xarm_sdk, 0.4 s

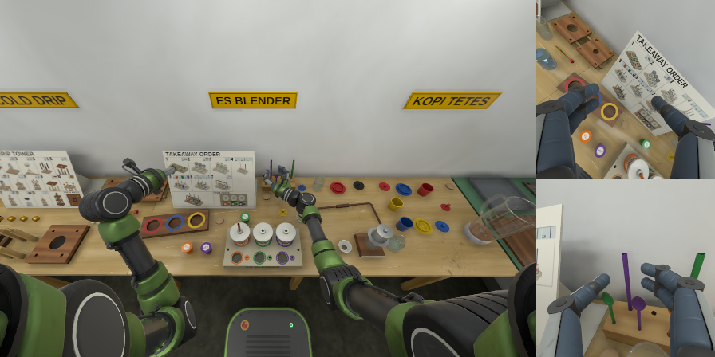R 732 -30 166, 96 27 -7, 27 -96 0, 42, tips 0 -30 146, 12 29 147, -12 29 147. L 522 365 366, 64 25 -73, 59 -77 25, 71, tips 0 45 145, 12 -44 146, -12 -44 146. Base. Head 0 52. Camera 109 1 896, 62 0 -78, 0 -100 0
right.set_servo_cartesian([732.3, -29.5, 166.5, -177.6, -86.0, 13.0])
right.set_gripper_position(282)
right.move_thumb(0.0, -30.2, 145.6)
right.move_index(11.5, 28.8, 146.5)
right.move_middle(-11.5, 28.8, 147.1)
left.set_servo_cartesian([522.0, 364.7, 365.8, 161.1, -39.6, 49.7])
left.set_gripper_position(482)
left.move_thumb(0.0, 44.7, 145.3)
left.move_index(11.5, -43.7, 146.5)
left.move_middle(-11.5, -44.0, 146.2)
base.move(0.0, 0.0, 0.0)
head.move(-0.1, 51.6)

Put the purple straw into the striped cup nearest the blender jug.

right.set_servo_cartesian([758.5, -21.7, 164.7, -184.4, -85.8, 19.8])
right.set_gripper_position(198)
right.move_thumb(0.0, -23.3, 145.6)
right.move_index(11.5, 22.0, 146.5)
right.move_middle(-11.5, 20.6, 146.6)
left.set_gripper_position(489)
left.move_thumb(0.0, 45.5, 145.1)
left.move_index(11.5, -43.9, 146.4)
left.move_middle(-11.5, -44.4, 146.0)
base.move(0.1, 0.0, 0.0)
